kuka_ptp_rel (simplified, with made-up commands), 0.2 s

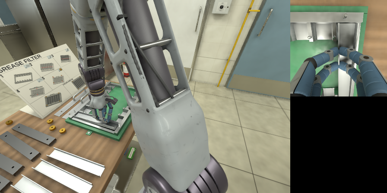R joints 9 26 122 1 36 -123, 722 -69 50, -6 2 -100, -39 92 4, 0, tips 19 -5 146, 18 7 146, -18 6 146, -18 -6 145. Torso joints 392. Base. Camera 277 126 535, 53 -58 -62, -74 -67 0

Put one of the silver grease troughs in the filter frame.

PTP_REL {A1 0.42, A2 0.43, A3 0.94, A4 1.22, A5 -2.30, A6 -1.50}
GRIP(0.6)
